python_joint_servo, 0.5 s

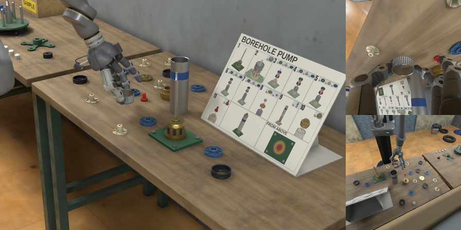R joints -56 42 -27 127 -67 11 41, 520 140 85, 39 -26 -88, 55 83 0, 53, tips 0 -40 176, 30 97 175, 0 36 178, -30 97 175. Torso joints 794. Base. Camera -5 -1420 806, 37 82 -44, 92 -40 2
arm.servo_j([-0.979, 0.738, -0.476, 2.214, -1.166, 0.189, 0.712])
arm.gripper.move(0.053)
arm.move_thumb(0.000, -0.040, 0.176)
arm.move_index(0.030, 0.097, 0.175)
arm.move_middle(0.000, 0.036, 0.178)
arm.move_ring(-0.030, 0.097, 0.175)
torso.move(0.794)
base.move(0.000, 0.000, 0.000)

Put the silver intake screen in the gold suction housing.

arm.servo_j([-0.657, 0.460, -0.293, 2.218, -0.987, 0.488, 0.259])
arm.gripper.move(0.038)
arm.move_thumb(0.000, -0.029, 0.174)
arm.move_index(0.030, 0.095, 0.176)
arm.move_middle(0.000, 0.021, 0.175)
arm.move_ring(-0.030, 0.095, 0.176)
